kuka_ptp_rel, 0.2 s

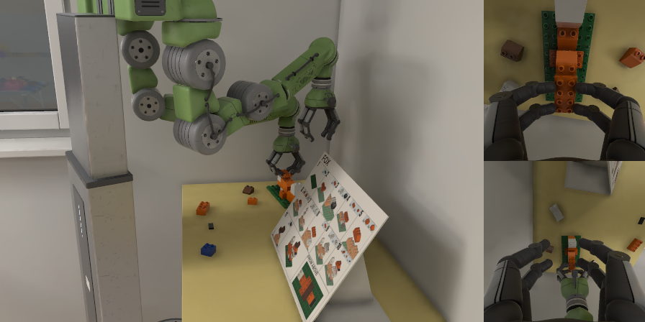R joints -11 5 93 19 112 157 -44, 541 -111 270, 0 0 -100, -97 23 0, 43, tips 18 -29 147, 18 29 147, -18 28 147, -18 -28 146. L joints -15 5 58 35 42 -121 44, 556 73 74, 0 0 -100, -98 22 -1, 26, tips 18 22 130, 18 -20 130, -18 -20 130, -18 21 130. Torso joints 692. Base. Camera -350 -1169 654, 48 82 -33, 87 -50 1

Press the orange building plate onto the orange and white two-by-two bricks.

R: PTP_REL {A1 0.01, A2 0.04, A3 -0.05, A4 -0.01, A5 0.01, A6 -0.01, A7 0.00}
R: GRIP(42.7)
L: PTP_REL {A1 -0.29, A2 0.59, A3 -0.48, A4 -0.40, A5 -0.67, A6 0.07, A7 0.17}
L: GRIP(11.0)
L: SET_thumb({thumb_x 0.0, thumb_y -5.1, thumb_z -3.0})
L: SET_index({index_x 0.0, index_y 8.0, index_z -5.5})
L: SET_middle({middle_x 0.0, middle_y 7.5, middle_z -5.5})
L: SET_ring({ring_x 0.0, ring_y -8.0, ring_z -6.5})
